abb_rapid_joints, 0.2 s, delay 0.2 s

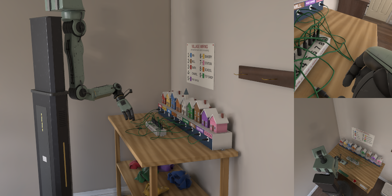R joints -5 -5 98 -39 -99 129, 447 -122 68, 32 -15 -94, -52 -85 -4, 11, tips 22 35 129, 24 78 130, 8 52 90, -13 49 80. Torso joints 794. Base. Camera -1096 -1793 613, 70 69 -17, 70 -71 -2
MoveAbsJ [-4.5,-5.1,98.3,-39.3,-98.7,129.2], vmax, fine, tool0;
g_MoveTo 10.7;
Set_thumb [22.3,35.2,129.0];
Set_index [23.6,77.6,130.3];
Set_middle [7.8,52.3,89.9];
Set_ring [-13.4,48.6,80.2];
Set_torso [793.6];
Set_base [0.0,0.0,0.0];

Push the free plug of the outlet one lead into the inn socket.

MoveAbsJ [-8.9,-3.6,88.6,-43.8,-97.0,145.5], vmax, fine, tool0;
g_MoveTo 10.9;
Set_thumb [22.2,34.4,128.4];
Set_index [23.7,78.0,131.0];
Set_middle [7.7,52.5,90.4];
Set_ring [-13.4,49.3,79.8];
